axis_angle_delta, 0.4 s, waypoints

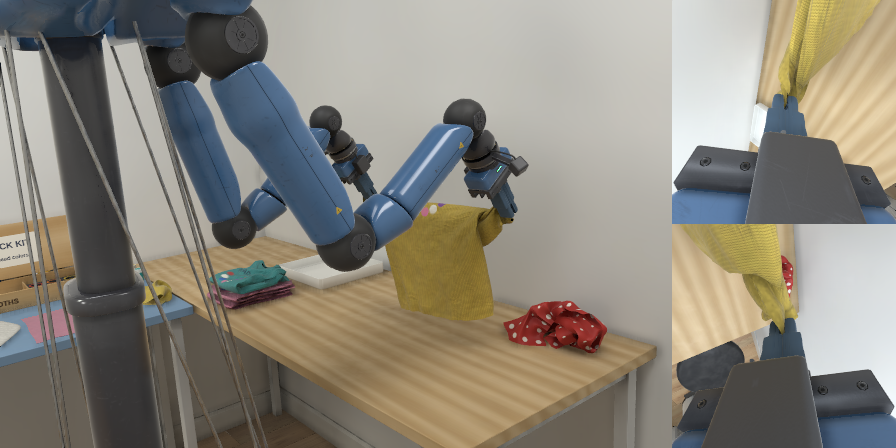R 634 -125 1122, 54 15 -83, 80 23 56, 4. L 531 272 1122, 53 15 -83, -80 -23 -55, 3. Base. Camera -156 -1099 1368, 39 90 -20, 91 -41 -7

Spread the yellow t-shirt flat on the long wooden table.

right position: 2.4 2.9 3.3; rotation: 0.21 -0.92 -0.32 7.4; gripper: 0.2
left position: 2.9 4.8 3.3; rotation: 0.28 -0.92 -0.27 7.4; gripper: 0.0
base: 0.0 0.0 0.0
